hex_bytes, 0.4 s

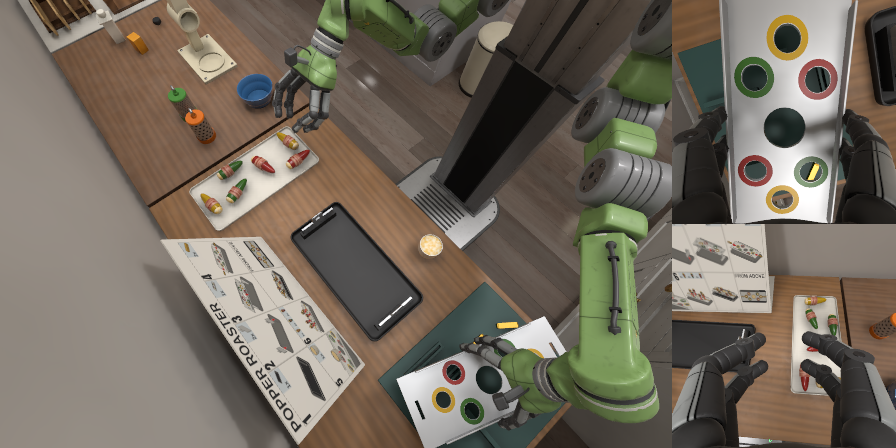R -111 557 474, -48 74 -46, -69 0 72, 40, tips 18 -27 146, 18 28 147, -18 28 147, -18 -28 146. L 282 698 -51, -19 98 -8, -36 1 93, 124, tips 18 71 147, 18 -69 147, -18 -69 147, -18 71 146. Base. Camera 1674, -3 93 37, 100 3 0

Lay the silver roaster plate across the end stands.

802801805800800800AF38008008008008008008008008008008008009B6BA78517477FEB6F221800800800800800800800800800800800800800800800
